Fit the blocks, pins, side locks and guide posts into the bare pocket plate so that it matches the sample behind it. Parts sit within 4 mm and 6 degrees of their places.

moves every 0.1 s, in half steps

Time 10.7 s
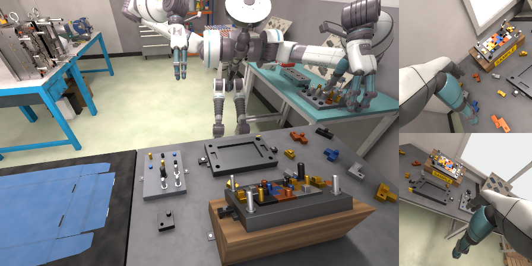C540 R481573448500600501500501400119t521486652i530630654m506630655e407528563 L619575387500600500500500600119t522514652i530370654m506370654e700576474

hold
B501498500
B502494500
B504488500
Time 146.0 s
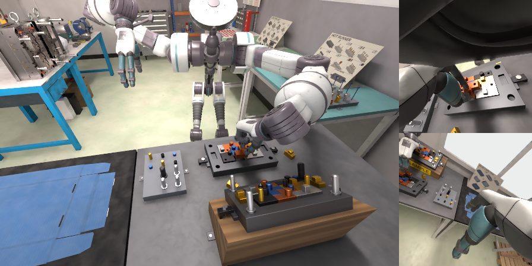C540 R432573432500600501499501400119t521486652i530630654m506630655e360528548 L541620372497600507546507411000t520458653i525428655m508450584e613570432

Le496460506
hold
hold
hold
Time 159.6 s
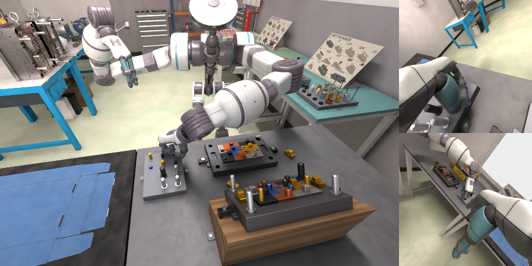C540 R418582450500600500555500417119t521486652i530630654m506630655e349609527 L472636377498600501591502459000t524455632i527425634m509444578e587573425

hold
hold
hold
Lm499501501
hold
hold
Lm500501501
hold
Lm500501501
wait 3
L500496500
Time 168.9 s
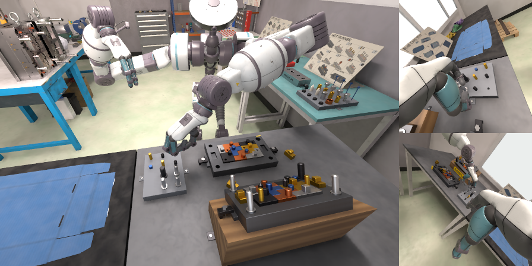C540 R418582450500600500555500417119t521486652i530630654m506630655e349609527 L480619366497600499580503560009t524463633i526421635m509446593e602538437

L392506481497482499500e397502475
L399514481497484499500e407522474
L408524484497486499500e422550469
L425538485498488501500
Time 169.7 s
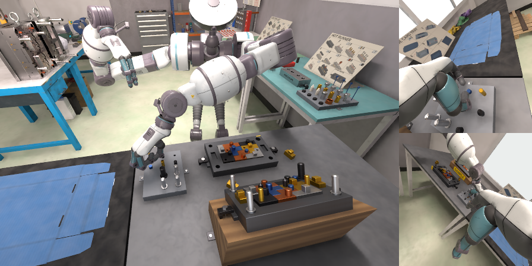C540 R418582450500600500555500417119t521486652i530630654m506630655e349609527 L452631361498600498570503571009t524463633i526421635m509446593e573549429

L497516499
L499508498500500500500
L500502500
hold
hold
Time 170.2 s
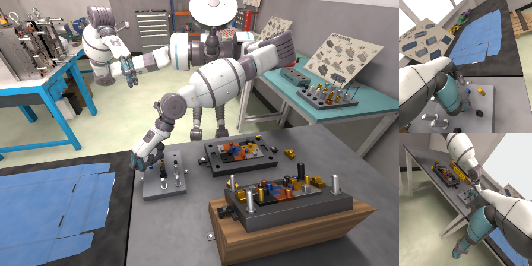C540 R418582450500600500555500417119t521486652i530630654m506630655e349609527 L452632361498600498570503571009t524463633i526421635m509446593e572550429

hold
hold
L500510500
L500520500
L500524500e493504498
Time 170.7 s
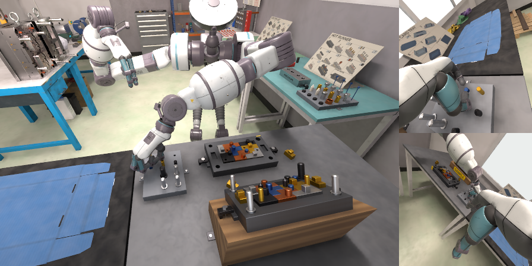C540 R418582450500600500555500417119t521486652i530630654m506630655e349609527 L452635361498600498570503571009t524463633i526421635m509446593e572551428

L500520500
L500512500
L500510500
L499506498
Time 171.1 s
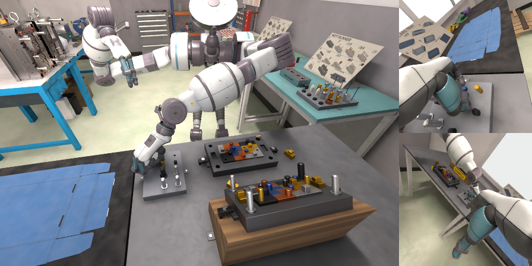C540 R418582450500600500555500417119t521486652i530630654m506630655e349609527 L452637361498600498570503571009t524463633i526421635m509446593e572552428

L500504500
Lt500501500
hold
Li499499501
hold
Lt501499501i500501501
Lt500495500i500504500
hold
Li501505500
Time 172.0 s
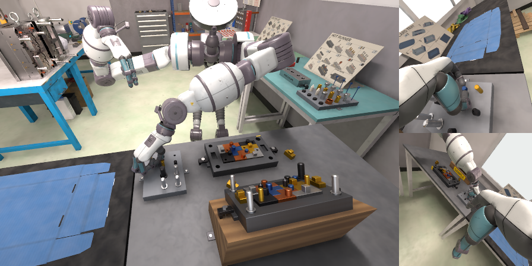C540 R418582450500600500555500417119t521486652i530630654m506630655e349609527 L452637361498600498570503571005t524460633i526424635m509446593e572552428

Lt500498500i500504500
Li500504501
Lt500502500i500499500
Lt500500499i500501499m500500499
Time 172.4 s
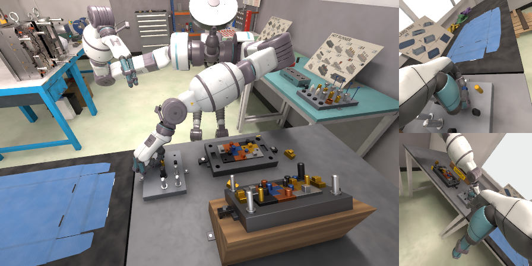C540 R418582450500600500555500417119t521486652i530630654m506630655e349609527 L452637361498600498570503571002t524459633i527427635m509446593e572552428

Lt501497498i501503498m500501496
hold
Lt501496499m500500496
Li500503499m500500496
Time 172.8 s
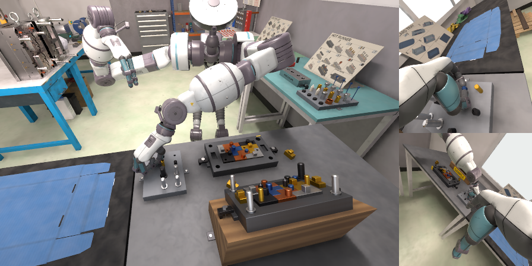C540 R418582450500600500555500417119t521486652i530630654m506630655e349609527 L452637361498600498570503571001t524458632i527428634m509446589e572552428

Lm500500496
Lm500500496
Lm500500496
hold
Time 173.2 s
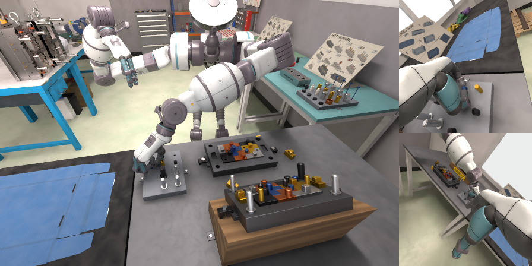C540 R418582450500600500555500417119t521486652i530630654m506630655e349609527 L452637361498600498570503571000t524458632i527428634m509446583e572552428

L500500500m500500496
L500498500
L500494500
L500492500i501504499m500498499
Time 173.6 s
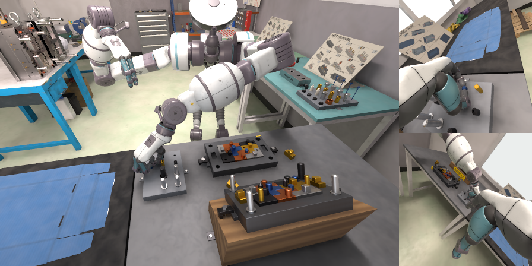C540 R418582450500600500555500417119t521486652i530630654m506630655e349609527 L452637361498600498570503571001t524458632i527428634m509446580e572552428

L500490500
L500490500
hold
Lt500496499
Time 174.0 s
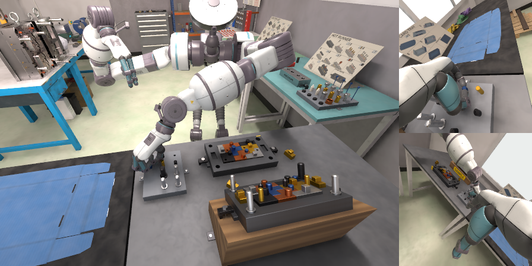C540 R418582450500600500555500417119t521486652i530630654m506630655e349609527 L452635361498600498570503571002t524458632i528428635m509444579e572551428

hold
hold
Lm499501501
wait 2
Lm500501501
hold
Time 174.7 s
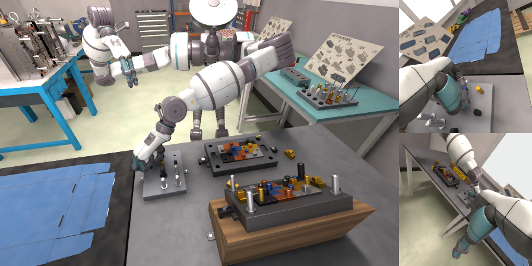C540 R418582450500600500555500417119t521486652i530630654m506630655e349609527 L452635361498600498570503571000t524458633i527428635m508446581e572551428

Lm500501501
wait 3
L500496500
L500492500
L500486500
L502480499
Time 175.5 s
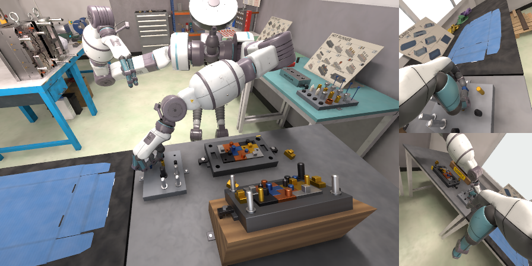C540 R418582450500600500555500417119t521486652i530630654m506630655e349609527 L452634361498600498570503571000t524458633i527428635m508446581e572551428

L504472501500498500500
L509464503500496500500e507474508
L522456508500494500500e515462512
L536452513500490500500e537472511
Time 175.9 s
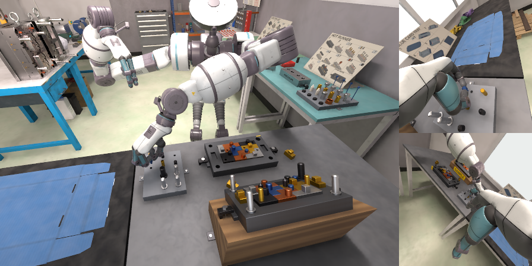C540 R418582450500600500555500417119t521486652i530630654m506630655e349609527 L454627362498600498568503573000t524458633i527428635m508446581e574546430

L557458519502484499500e559488508
L575470523502480499500e578504506
L590480525502476499500e587496513
L598490528502472499500e584480523
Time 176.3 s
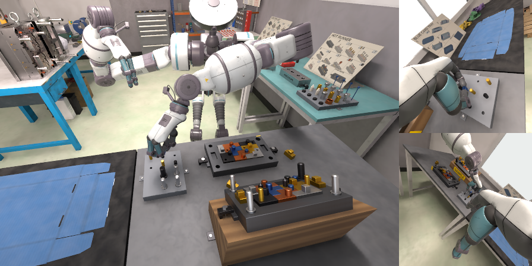C540 R418582450500600500555500417119t521486652i530630654m506630655e349610527 L469620366498600498557503582000t524458633i527428635m508446581e590544432

L604494533501470497500e580468530
L604498535503470497500e574470532
L606500532504470499500e577474535
L606504532504470499500e582500530
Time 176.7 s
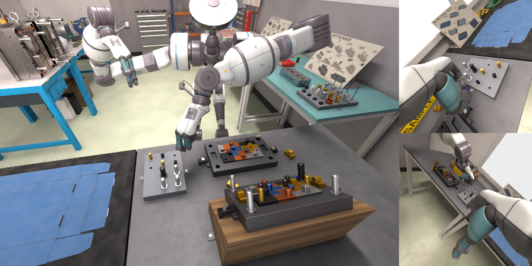C540 R418582450500600500555500417119t521486652i530630654m506630655e349610527 L491619373499600499538502592000t524458633i527428635m508446581e607538439

L608502532503470497500e585518526
L608502532503470497500e580510532
L606500532502470499500e581518534
L604500533502470499500e583532533
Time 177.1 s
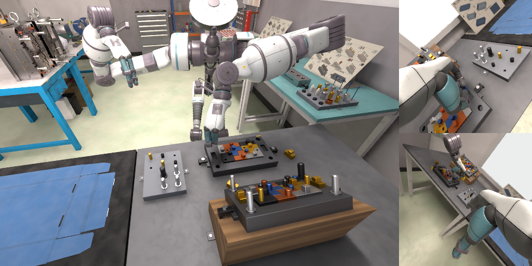C540 R418582450500600500555500417119t521486652i530630654m506630655e349610527 L513619380499600499517501598000t524458633i527428635m508446581e626541446

L606502532503468497500e576520538
L608504532503468497500e567508543
L605502530504470499500e572524544
L603506531504472499500e573538543
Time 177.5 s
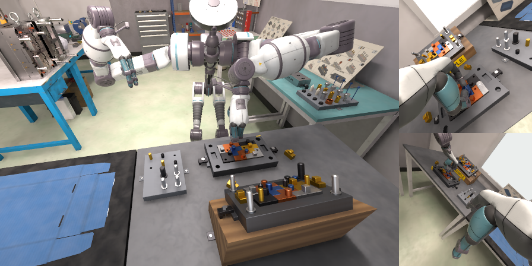C540 R418582450500600500555500417119t521486652i530630654m506630655e349610527 L535619386498600500495500600000t524458633i527428635m508446581e642546455

L596514529504474499500
L585522526503476497500
L566530520503480497500
L549534515501484497500
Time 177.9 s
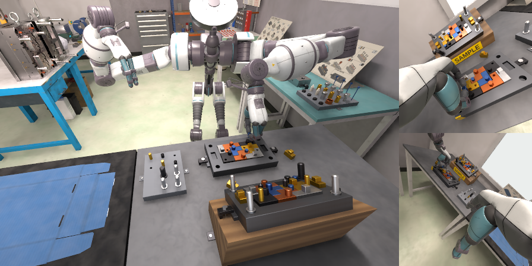C540 R418582450500600500555500417119t521486652i530630654m506630655e349610527 L553623392498600501478499597000t524458633i527428635m508446581e654553463

L530534509502490499500e516514511
L516530505e506506504
L507520502
L503510501
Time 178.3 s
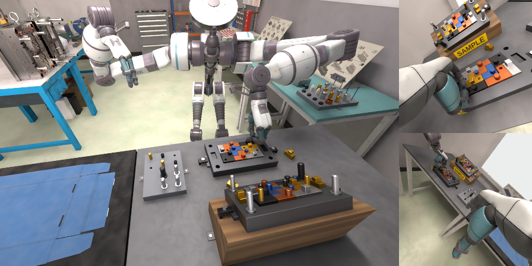C540 R418582450500600500555500417119t521486652i530630654m506630655e349609527 L557629393498600502473498596000t524458633i527428635m508446581e656555464

L500504500
hold
hold
hold
hold
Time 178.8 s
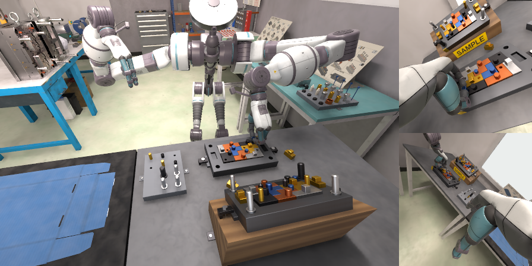C540 R418582450500600500555500417119t521486652i530630654m506630655e349609527 L557630393499600502473498596000t524458633i527428635m508446581e656555464

L500502500495500497500
L498506501491498497500
L499510503491498499500
L500510500496500499500
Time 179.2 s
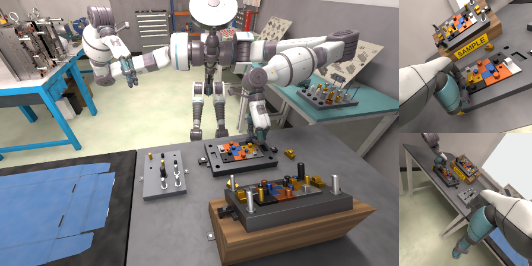C540 R418582450500600500555500417119t521486652i530630654m506630655e349609527 L557631393500600496473503596000t524458633i527428635m508446581e656556464

L502510499
L500510500
L500508500
L500508500
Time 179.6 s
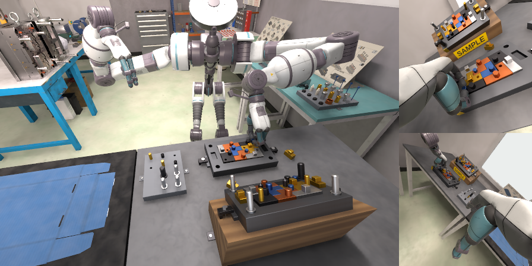C540 R418582450500600500555500417119t521486652i530630654m506630655e349609527 L557632393500600496473503596000t524458633i527428635m508446581e656557464

hold
hold
L500500500
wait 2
Lt500498499i500502499m500501500
Lt500500499i500501500m500500499
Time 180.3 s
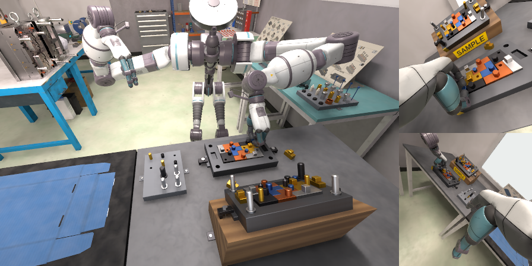C540 R418582450500600500555500417119t521486652i530630654m506630655e349609527 L557633393500600496473503596000t524458633i527428635m508446581e656557463

Lt500501500i500499500m500499500
Lt500501500m500499500
Lt500501500i500499500
Lt500501500i500499500
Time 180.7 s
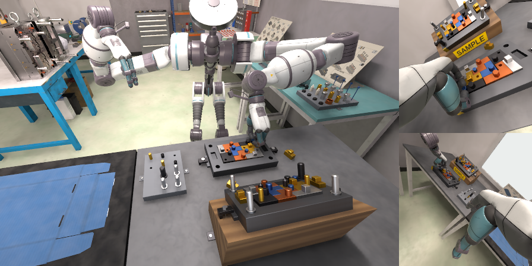C540 R418582450500600500555500417119t521486652i530630654m506630655e349609527 L557633393500600496473503596003t523459633i527427635m508446581e656557463

Lt500505500i499494499m500500501
Li499494500m500501506
Lt501503500m501500508
Lm501500508
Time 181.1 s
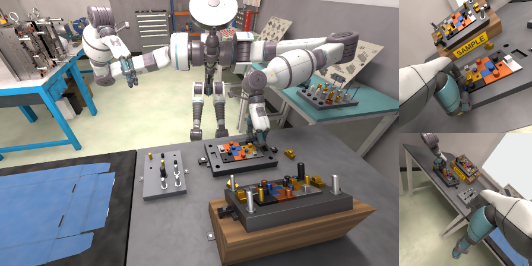C540 R418582450500600500555500417119t521486652i530630654m506630655e349609527 L557633393500600496473503596010t523464633i526421635m508447586e656557463

L500498500m500499506
L500494500
L500488500
L501480502m500500501
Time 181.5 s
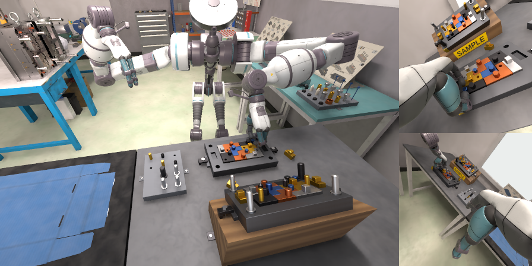C540 R418582450500600500555500417119t521486652i530630654m506630655e349609527 L557632393500600496473503596010t524464633i526420635m508446592e656557464

L501474502
L501470502e498480507
L500470500
L498472501
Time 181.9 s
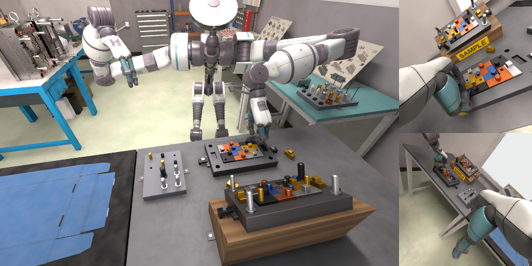C540 R418582450500600500555500417119t521486652i530630654m506630655e349609527 L557626393500600496473503596010t524464633i526420635m508446592e656554465

L500480500
L500490500
L500496500
hold
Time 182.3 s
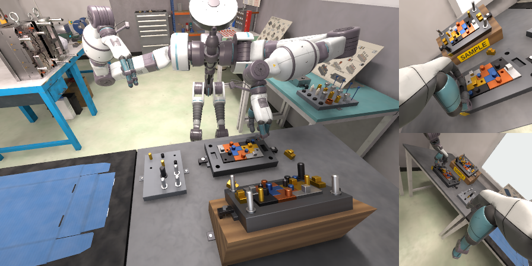C540 R418582450500600500555500417119t521486652i530630654m506630655e349609527 L557623393500600496473503596010t524464633i526420635m508446592e657553466

hold
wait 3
Lt500501502i499498503
Lt500509511i497488513
Lt501526520i496470519
